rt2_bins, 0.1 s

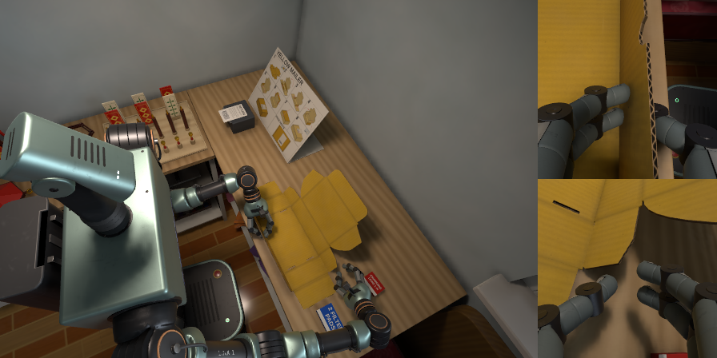R 603 -146 52, 10 80 -59, 82 27 50, 16, tips 0 -17 146, 12 16 147, -12 16 147. L 378 75 27, 8 -66 -75, -99 -11 0, 0, tips 0 8 144, 12 -5 145, -12 -9 146. Base. Camera 248 -276 1082, 18 47 -86, 96 -29 4

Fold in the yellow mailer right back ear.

0 130 137 123 130 125 127 223 128 128 128 128 128 128 128 128 128 128 128 127 128 128 128 255 128 128 128 128 128 128 128 128 128 128 128 128
